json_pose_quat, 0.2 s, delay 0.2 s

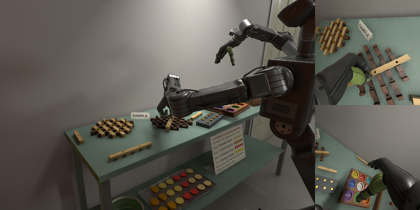R 463 -104 328, 1 0 -100, 100 0 1, 96, tips 15 -12 123, 21 106 124, 4 106 125, -13 107 122, -28 104 102. L 533 261 45, -20 -37 -91, -67 -63 40, 0, tips 15 -36 125, 17 -53 124, 7 -43 74, -10 -40 66, -21 -39 60. Base. Camera -297 968 484, 76 -57 -32, -60 -80 0
{"right": {"position": [0.463, -0.104, 0.328], "rotation": [0.003, 0.707, 0.707, 0.001], "gripper": 0.096, "thumb": [0.015, -0.012, 0.123], "index": [0.021, 0.106, 0.124], "middle": [0.004, 0.106, 0.125], "ring": [-0.013, 0.107, 0.122], "little": [-0.028, 0.104, 0.102]}, "left": {"position": [0.533, 0.261, 0.045], "rotation": [0.213, 0.902, -0.374, -0.021], "gripper": 0.000, "thumb": [0.015, -0.036, 0.125], "index": [0.017, -0.053, 0.124], "middle": [0.007, -0.043, 0.074], "ring": [-0.010, -0.040, 0.066], "little": [-0.021, -0.039, 0.060]}, "base": [0.000, 0.000, 0.000]}

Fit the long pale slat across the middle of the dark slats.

{"right": {"position": [0.463, -0.103, 0.328]}, "left": {"gripper": 0.003, "index": [0.014, -0.066, 0.128]}}
